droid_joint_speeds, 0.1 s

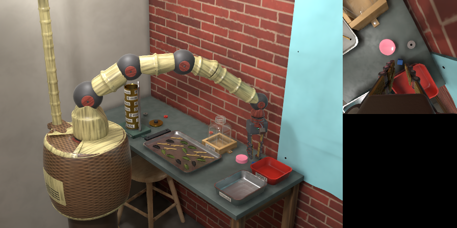R joints 35 56 20 50 0 53 -92, 666 -451 835, 0 0 -100, 84 -55 1, 32. Torso joints 260. Base. Camera -989 -1632 2046, 61 65 -45, 73 -68 0

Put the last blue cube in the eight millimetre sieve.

[-0.01, 0.07, -0.02, -0.05, 0.00, 0.02, -0.34, 0.76, 0.000, 0.000, 0.000, 0.00]
